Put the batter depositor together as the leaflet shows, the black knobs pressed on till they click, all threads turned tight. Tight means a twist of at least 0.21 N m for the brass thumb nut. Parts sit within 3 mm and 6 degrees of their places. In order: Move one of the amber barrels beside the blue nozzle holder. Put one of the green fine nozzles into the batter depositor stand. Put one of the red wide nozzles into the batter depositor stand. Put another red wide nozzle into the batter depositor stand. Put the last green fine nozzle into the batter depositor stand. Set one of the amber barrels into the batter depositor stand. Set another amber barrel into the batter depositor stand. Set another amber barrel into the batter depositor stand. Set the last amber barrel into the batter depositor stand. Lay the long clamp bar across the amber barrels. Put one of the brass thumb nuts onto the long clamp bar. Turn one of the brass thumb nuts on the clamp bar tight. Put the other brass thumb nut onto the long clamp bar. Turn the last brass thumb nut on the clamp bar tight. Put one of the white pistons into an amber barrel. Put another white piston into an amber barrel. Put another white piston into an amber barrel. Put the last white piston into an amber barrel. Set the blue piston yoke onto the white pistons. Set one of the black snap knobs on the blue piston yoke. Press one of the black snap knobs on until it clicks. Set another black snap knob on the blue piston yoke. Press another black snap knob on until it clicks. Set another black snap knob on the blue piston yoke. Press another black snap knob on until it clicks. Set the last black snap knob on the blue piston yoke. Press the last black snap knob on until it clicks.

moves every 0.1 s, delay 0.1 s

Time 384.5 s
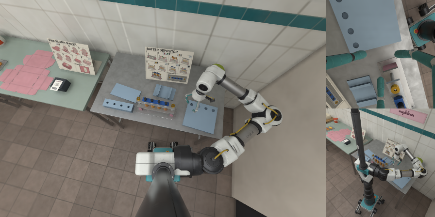C569 R551707336500600500411500454063t500462699i533519700m467519700e627654297 E500569

done
